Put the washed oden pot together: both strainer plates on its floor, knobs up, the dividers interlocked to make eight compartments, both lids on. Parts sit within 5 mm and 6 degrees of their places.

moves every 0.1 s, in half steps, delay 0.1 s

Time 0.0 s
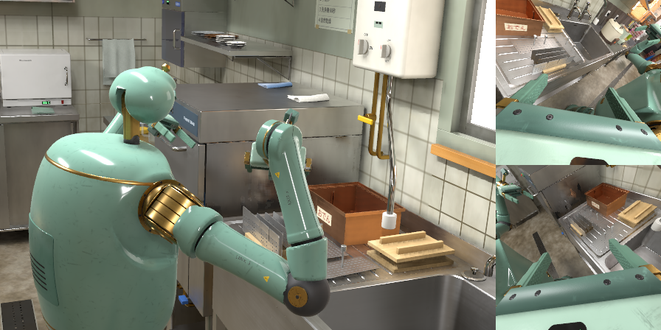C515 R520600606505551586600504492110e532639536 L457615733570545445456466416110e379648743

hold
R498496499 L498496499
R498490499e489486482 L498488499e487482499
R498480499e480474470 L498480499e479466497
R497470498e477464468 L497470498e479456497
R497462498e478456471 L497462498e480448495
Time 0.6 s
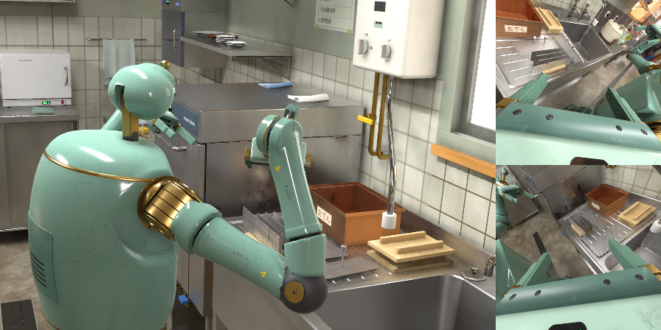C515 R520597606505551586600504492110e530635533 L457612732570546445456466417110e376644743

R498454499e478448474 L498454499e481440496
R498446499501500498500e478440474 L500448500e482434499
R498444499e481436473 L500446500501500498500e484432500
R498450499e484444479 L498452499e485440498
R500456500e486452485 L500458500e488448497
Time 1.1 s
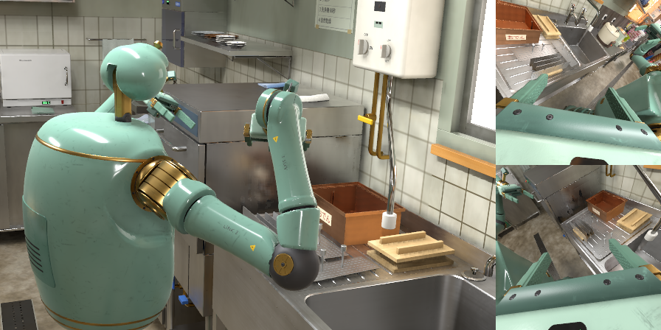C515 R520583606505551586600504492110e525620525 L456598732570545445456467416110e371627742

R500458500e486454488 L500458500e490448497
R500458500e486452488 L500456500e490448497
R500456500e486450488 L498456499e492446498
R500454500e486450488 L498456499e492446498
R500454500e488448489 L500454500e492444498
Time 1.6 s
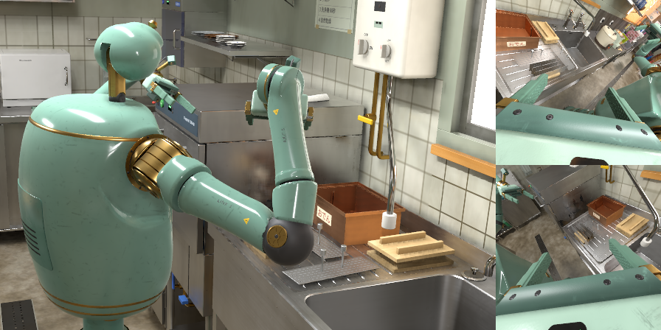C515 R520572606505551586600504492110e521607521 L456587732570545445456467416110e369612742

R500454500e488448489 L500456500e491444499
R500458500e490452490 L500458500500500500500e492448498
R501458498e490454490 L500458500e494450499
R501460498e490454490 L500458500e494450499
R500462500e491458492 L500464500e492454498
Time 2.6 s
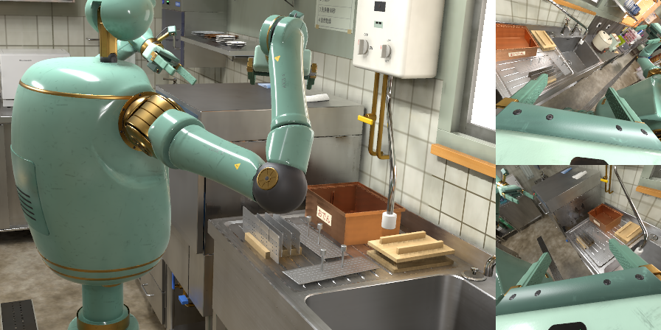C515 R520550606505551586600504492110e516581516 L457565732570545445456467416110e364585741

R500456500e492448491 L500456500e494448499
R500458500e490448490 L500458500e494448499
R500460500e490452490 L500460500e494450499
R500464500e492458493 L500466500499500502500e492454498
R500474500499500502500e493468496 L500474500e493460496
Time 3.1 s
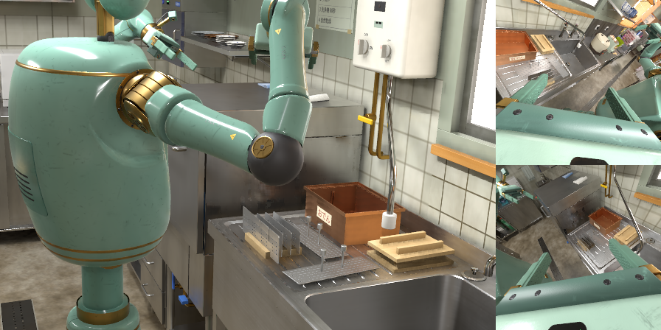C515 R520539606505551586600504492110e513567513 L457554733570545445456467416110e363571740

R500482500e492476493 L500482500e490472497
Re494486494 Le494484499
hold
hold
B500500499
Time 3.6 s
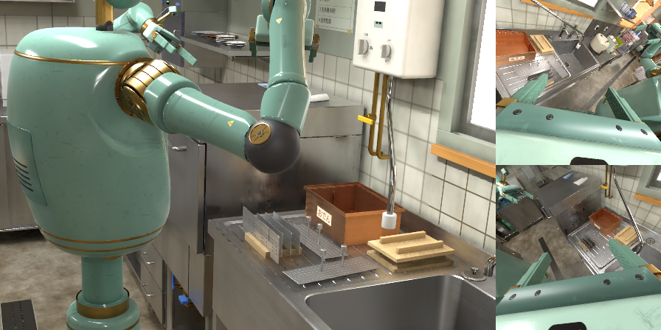C515 R520536607505551586600505492110e512562512 L457551733570546445456466417110e361565740

B499501494
B498502487
B497504479
B495506471
B494507463
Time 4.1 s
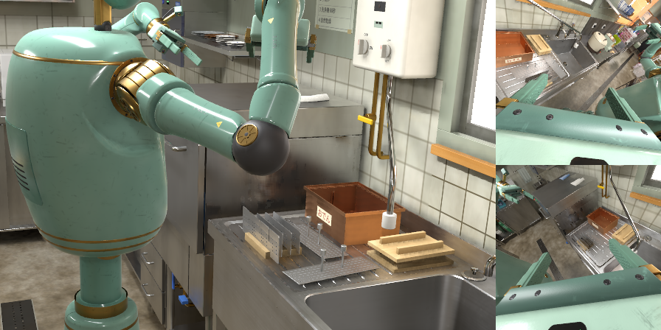C515 R518536602509551586599505487110e507562509 L461551731567546442452466419110e365565742

B493508456
B492509449
B492510443
B491511438
B490513433
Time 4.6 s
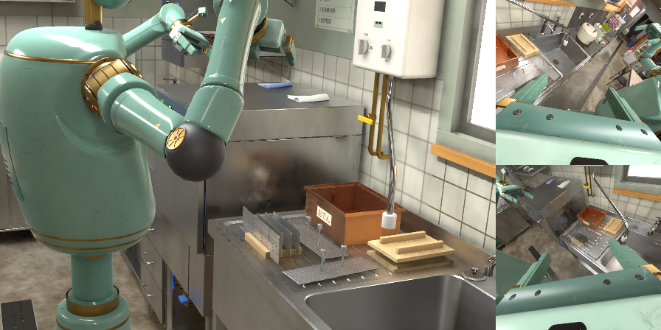C515 R508536586525551582595504469110e481562497 L476551723555546430438466429110e382565752

B489514428
R497498501 B489514424
B488515421
B488515419
B488515417
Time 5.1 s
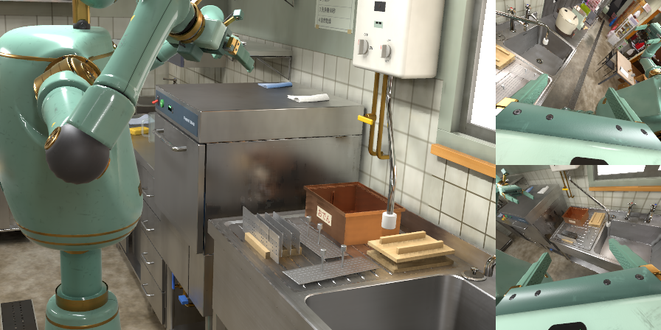C515 R488536566547551572582505444110e438562489 L495551707533546418421466449110e412565760

B488516416
B488516417
B488515418
B488515419
B488515422
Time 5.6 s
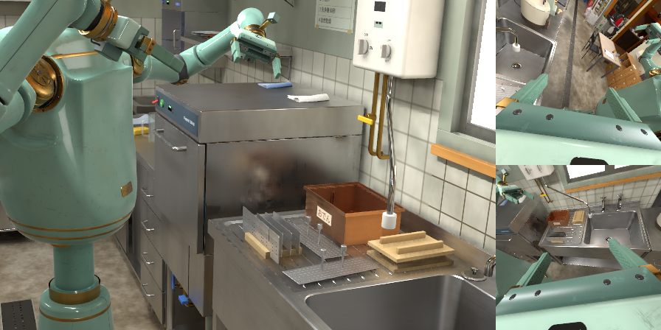C515 R459536552567551554561504421110e388562493 L510551683506546411409466476110e448565759

B489514425
B490513429
B490512434
B491511439
B492510444
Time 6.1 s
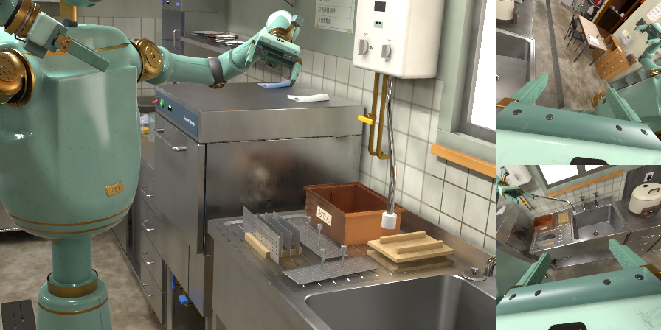C515 R433536547579551534538504407110e347562510 L517551660482546413406466502110e478565750

B492509451
B493508458
B495507465
B496505473
B497503481
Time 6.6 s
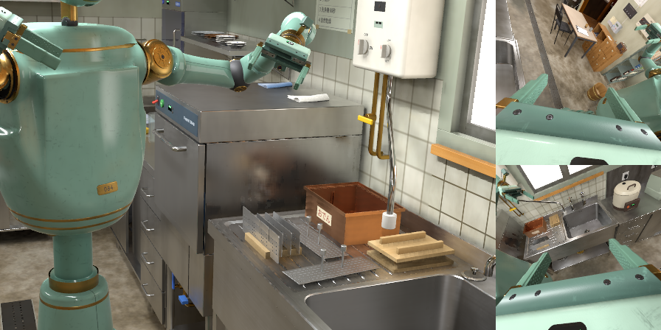C515 R416536548583551521522504403110e325562526 L518551646468546417407466517110e496565739

B498502488
B499502495
B501506497
B502514495
B503524492
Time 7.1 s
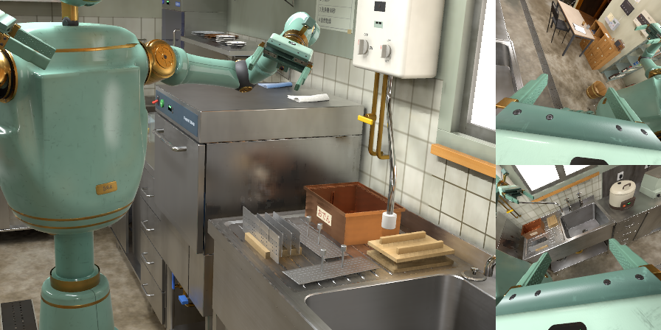C515 R413536548584551518518505402110e320562532 L518551643465546418408466520110e500565737

B504532489
B505538486
B506544484
B507548483
B507550482
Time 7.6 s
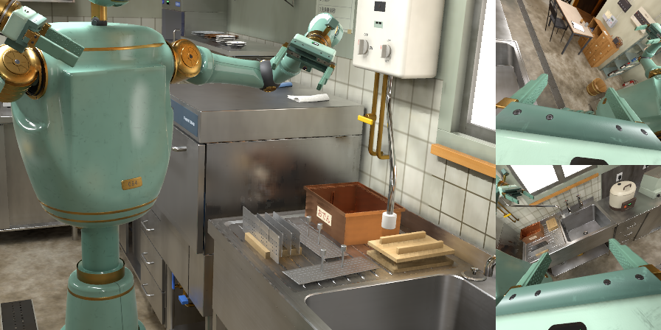C515 R424536561585551514514505401110e329562547 L534551650461546420409466525110e518565744

B507550481
B506549482
B506546483
B506540485
B505534488
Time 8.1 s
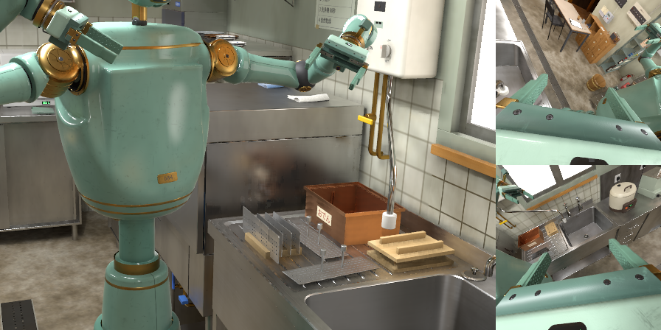C515 R439536576586551508507504400110e343562568 L555551658456546423411466531110e545565752

B503527491
B502518493
hold
hold
hold
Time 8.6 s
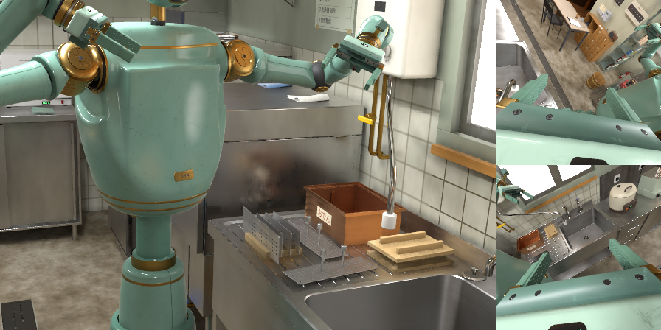C515 R446536582586551506504504400110e350562578 L563551660454545424412466533110e557565755

hold
hold
hold
hold
hold
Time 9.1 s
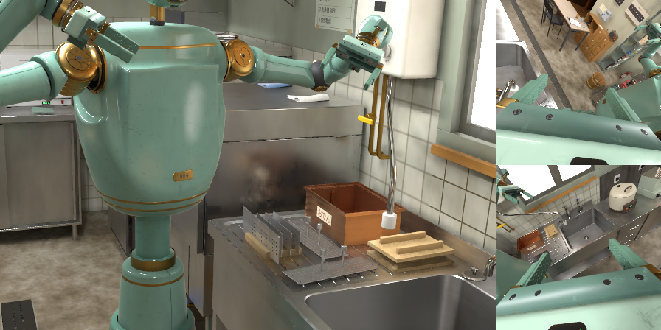C515 R445536582586551506504504400110e350562578 L562551660454546424412466533110e557565755

hold
hold
hold
L500500500
L499502495497500501500
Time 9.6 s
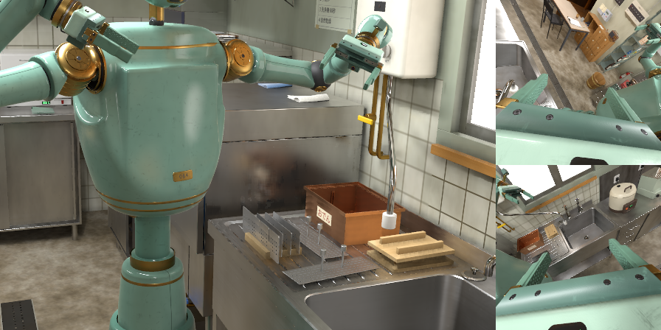C515 R445536581586551506504504400110e350562578 L562551660454546424412466533110e557565755

L497504485494500499500e500502500
L497506477491500499500e500502500
L498508471488500500500e500510496
L496512463483498502500e501516491
L494514458480498502500e500518493
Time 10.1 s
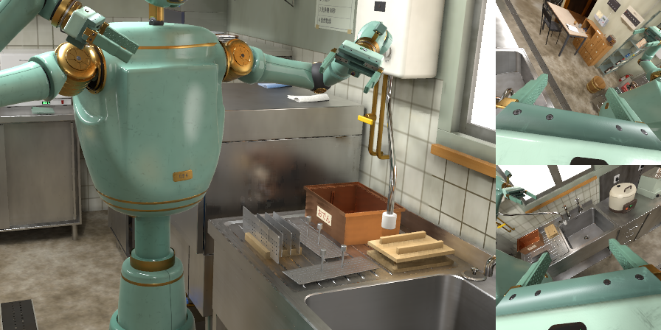C515 R445536581586551506504504400110e350562578 L562553654454540420412469535110e558566754

L493516452477496503500e500518493
L494516446476492505500e500518493
L494520443475490507500e499518495
L495520441474486508500e498522492
L497524441473482510500e498522492
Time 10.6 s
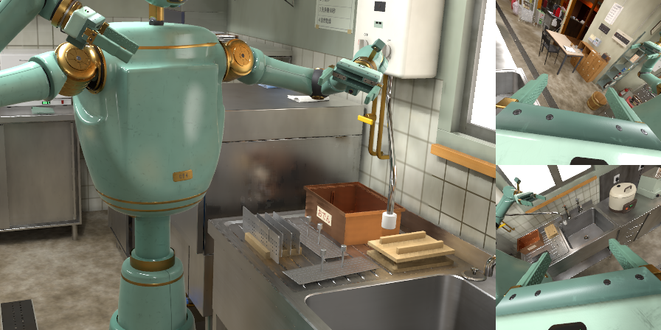C515 R445536581586551506504504400110e350562578 L560558640458520411411473536110e558571752

L499530442475478511500e496526491
L503536446479474513500e495530488
L506542450482470515500e494528490
L508552454487466515500e494526490
L509564461491462516500e494526490
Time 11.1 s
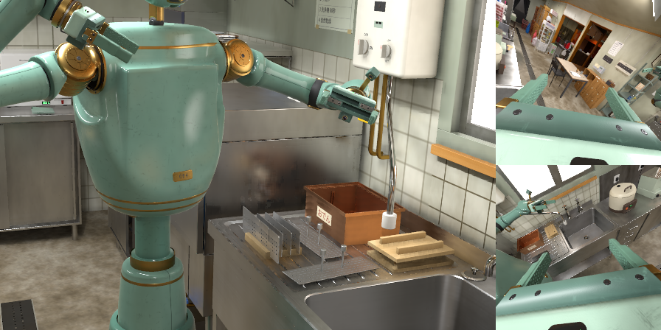C515 R445536581586551506504504400110e350562578 L561568625479498402407469521110e557578749

L510576471498460515500
L509588480505460515500
L506596490514458512500e493526489
L499604502520460509500e493522489
L493612512526462508500e493522489
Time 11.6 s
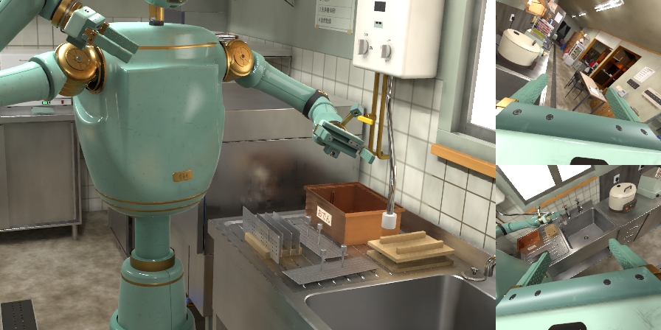C515 R445536581586551506504504400110e350562578 L564591619516502401411458485110e555586745

L487612523529466505500e493522489
L480610530534470501500e493520489
L475604539535472499500e491520488
L471596546536476498500e493518489
L469588549537482496500e492518491
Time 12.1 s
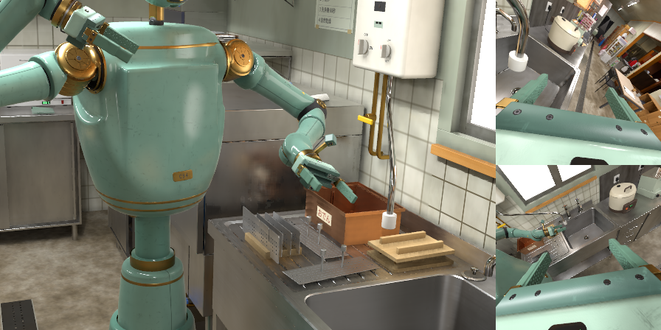C515 R445536581586551506504505400110e350562578 L559621627543529415421466449110e552591743

L468576548538486494500e492518491
L470564548535490495500e493514492
L471552546531492495500e495512493
L474542541527496493500e495512493
L478532534522498494500e494510494
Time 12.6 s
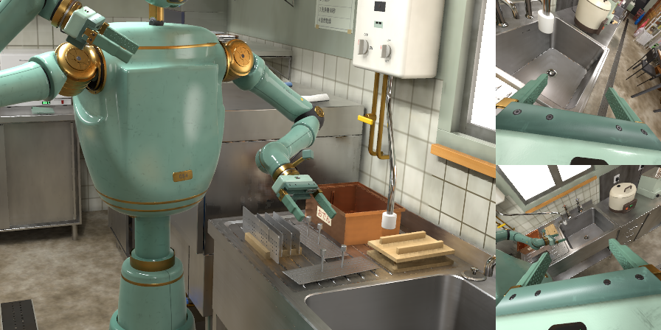C515 R445536581586551506504504400110e350562578 L550639640553551433426489433110e551596741

L482524527518498497500e496506495
L489516519514498496500e498504496
L494508510
L497504505503500499500
hold
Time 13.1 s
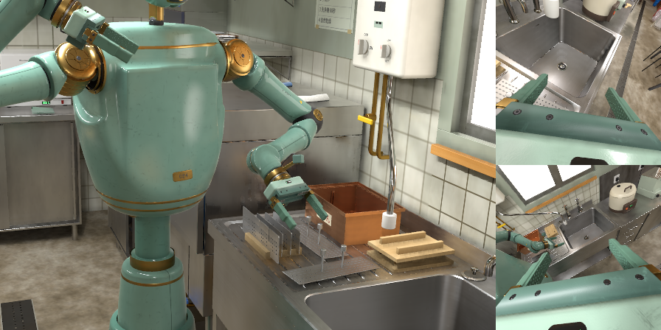C515 R445536581586551506504505400110e350562578 L547644645556557440427500432110e549597740

hold
hold
L506504506500500500460
L512514516500500500460
L520526530500500500460
L529536542500500500476
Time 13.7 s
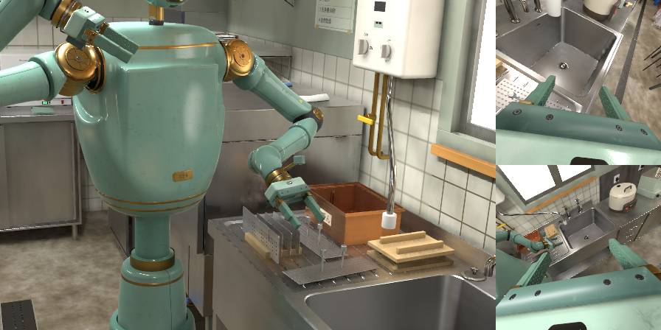C515 R445536581586551506504505400110e350562578 L548646647556557440427500432070e550596741

L537546551
L540550558
L537548556
L533540547
L523528532
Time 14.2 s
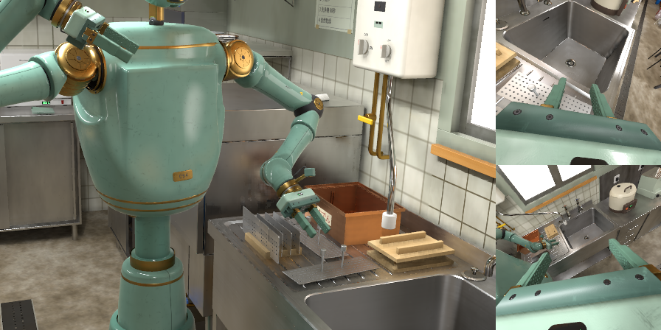C515 R445536581586551506504504400110e350562578 L557657660556557440427500432046e550589750

L512516519
L506508510502498501500
L501504505
L501500503500500500500
L502500501
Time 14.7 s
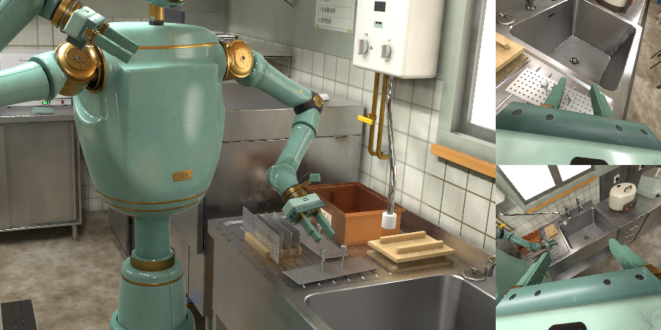C515 R445536581586551506504504400110e350562578 L561662665556558441427500431046e550587752

hold
hold
hold
L500504500
L503512502
L506522501
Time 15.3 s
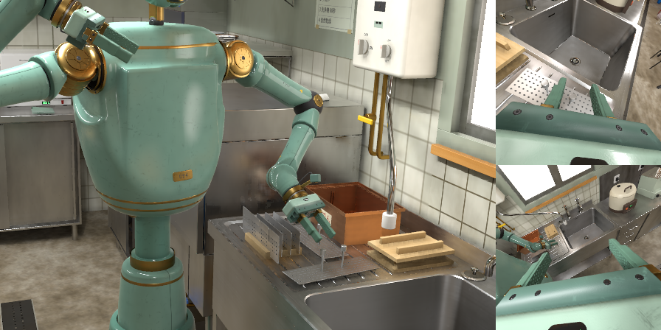C515 R445536581586551506504504400110e350562578 L561662666556557440427500432046e550587752

L508530502
L505534503
L503536502
L502530501
L500524500
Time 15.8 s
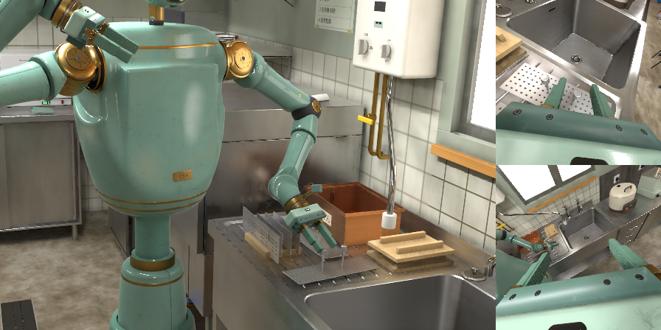C515 R445536581586551506504504400110e350562578 L563671666556557440427500432046e549591750

L500516500
L500510500
hold
hold
L499498502500500500460
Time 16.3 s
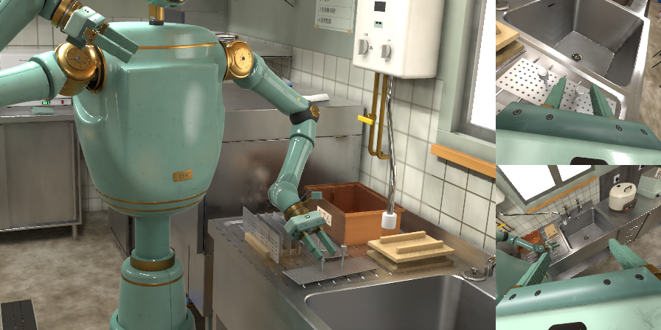C515 R445536581586551506504504400110e350562578 L563675666556557440427500432046e548594749

L499498502500500500460
L500500500500500500460
hold
hold
hold
L500490500
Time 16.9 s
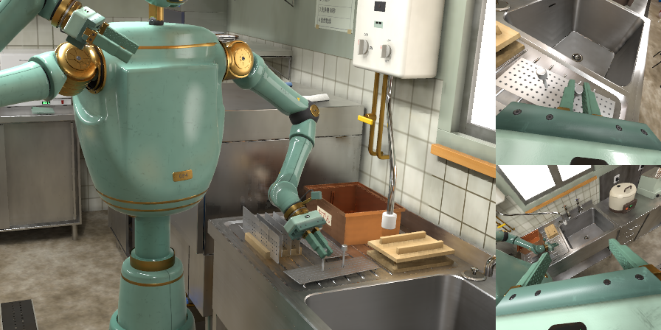C515 R445536581586551506504504400110e350562578 L563675666556557441427501432015e548594749

L500474500
L500452500
L501434503
L507424508500496500500
L516424521500488500500
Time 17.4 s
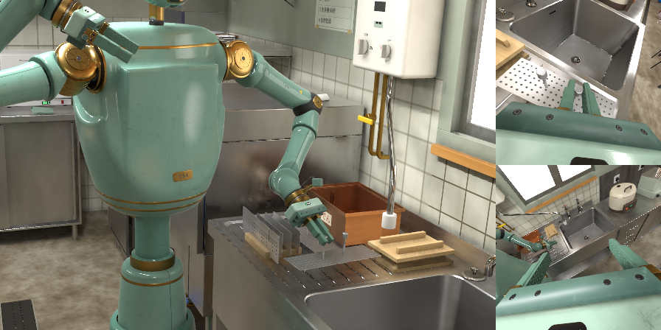C515 R445536581586551506504504400110e350562578 L563663667556558441427500431015e550588752

L526432536498480499500
L534440549497472501500
L538446559499466502500
L539448564500464500500
L543450566500462500500
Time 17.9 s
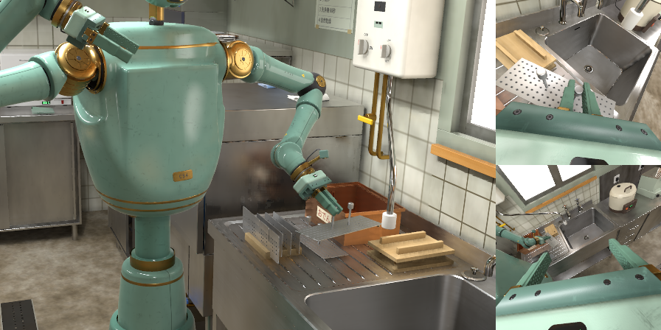C515 R445536581586551506504504400110e350562578 L571646679568558455446498416015e552574759

L543456569499462502500
L545468574499462502500
L546480580500462500500
L548496585500462500500
L548510590499462502500
